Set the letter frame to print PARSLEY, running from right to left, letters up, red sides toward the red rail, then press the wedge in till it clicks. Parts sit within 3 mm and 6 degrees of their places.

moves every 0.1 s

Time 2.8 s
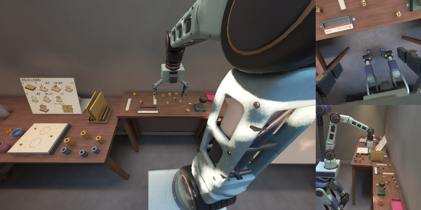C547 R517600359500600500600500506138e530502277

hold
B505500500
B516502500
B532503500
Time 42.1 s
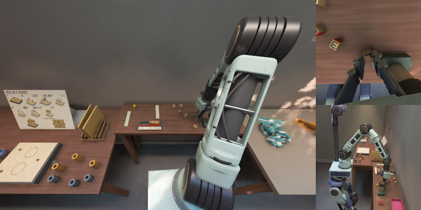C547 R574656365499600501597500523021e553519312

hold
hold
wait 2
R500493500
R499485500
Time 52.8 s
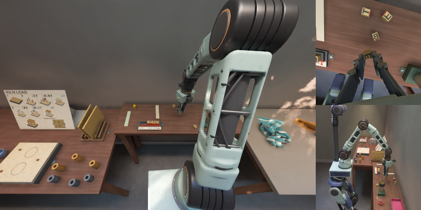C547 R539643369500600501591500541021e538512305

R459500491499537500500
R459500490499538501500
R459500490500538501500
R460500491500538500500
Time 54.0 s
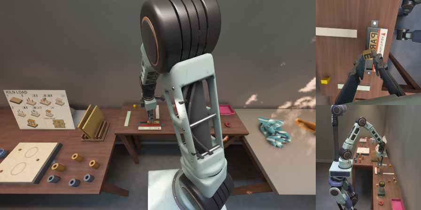C547 R486643356500600501529501404021e507512296

R473500494500526501500
R482501496500518501500
R489503497500511501500
R494508499500505500500
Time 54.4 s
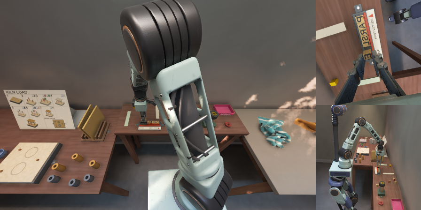C547 R477643354499600501501501400021e502513294

R499512500
R500512500
R500509500
R500505500
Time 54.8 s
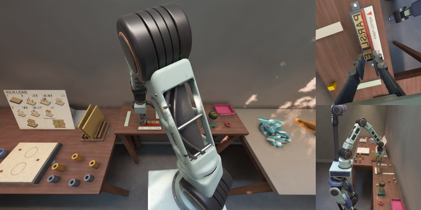C547 R476648354499600501499501400021e500515297

hold
hold
hold
R502501500
R503503500
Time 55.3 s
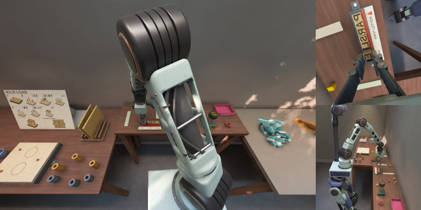C547 R477649354499600501499501400021e500515297

R503506500
R503508499
R503508499
R503507500
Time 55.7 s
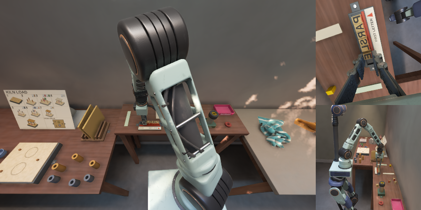C547 R478652354499600501499501400021e499516298

R503505500
hold
R501500500
hold
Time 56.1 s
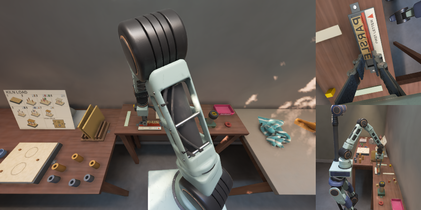C547 R479653354499600501500501400021e499517299

hold
hold
R500500500500500500513
hold
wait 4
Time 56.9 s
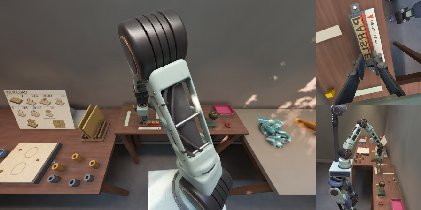C547 R479653354499600501500501400023e499517299

hold
hold
R500497500
R500492500
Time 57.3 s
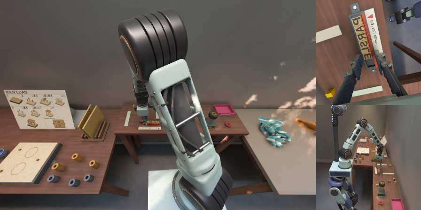C547 R479653354499600501499501400034e499516299

R504485500
R512478499500498500500
R522479498500496500500
R534488497499495500500
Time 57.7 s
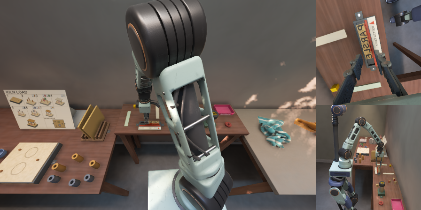C547 R484645354499600501502501400034e505512295

R544496497499494500500
R552499497500492500500
R557500495500491499500
R558500495500491499500
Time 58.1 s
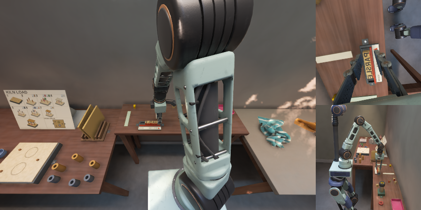C547 R506644352499600501514501401034e515508293

R559500496500491500500
R557500495499491500500
R557500495499490499500
R557500496500490499500
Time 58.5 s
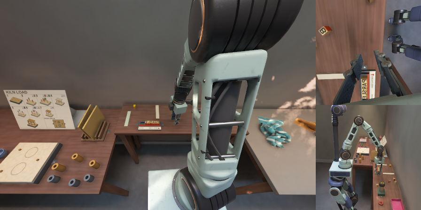C547 R532644350499600500528501404034e526507293

R558500496500491499500
R557500496500491499500
R552501496500492499500
R544502497500493499500
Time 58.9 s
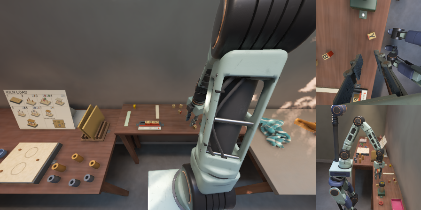C547 R556644349499600501540501408034e534507295

R533503498500495499500
R520505499500497499500
R511505499500498499500
hold
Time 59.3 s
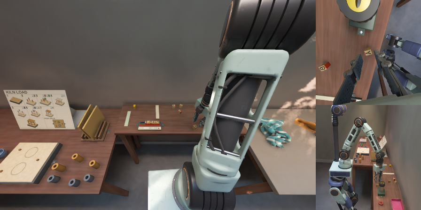C547 R566645348499600501545501411034e539508298

hold
R500500500
hold
hold
R501504502
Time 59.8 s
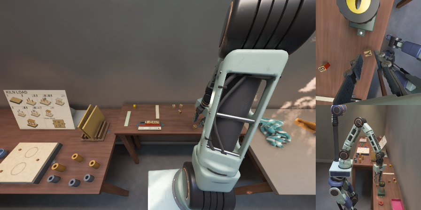C547 R567646348500600501545501411034e539509298

R502510503
R501517502
R500521500
R500518500
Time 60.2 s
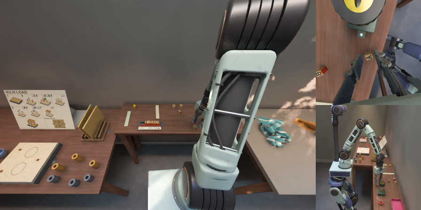C547 R567652349500600500545500411034e540512304

R500512500
R500506500
hold
hold
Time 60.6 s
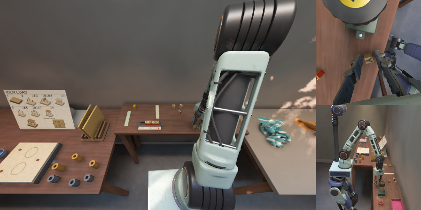C547 R567656349500600501545501411034e541513306

R500499500500500501466
hold
R500500500500500500500
hold
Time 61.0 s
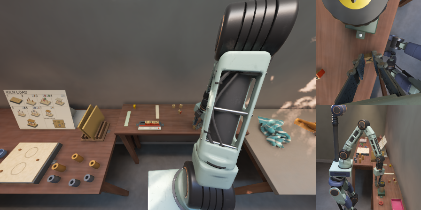C547 R567655349499600501545501411022e541513306

hold
hold
hold
hold
R500494500
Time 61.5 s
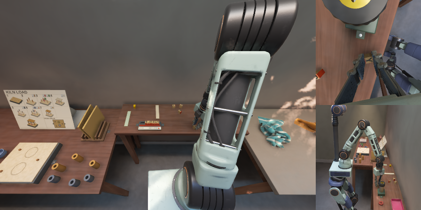C547 R567655349499600500545501411021e541513306

R499487500
R495478500500497500500
R491472501500492500500
R483476501500485500500
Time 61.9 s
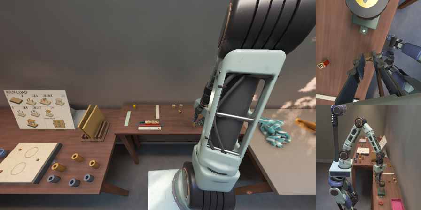C547 R564645349499600501553501415021e539509299

R474485502500479500500
R465494503500472500500
R458498503500467500500
R455500502500464500500
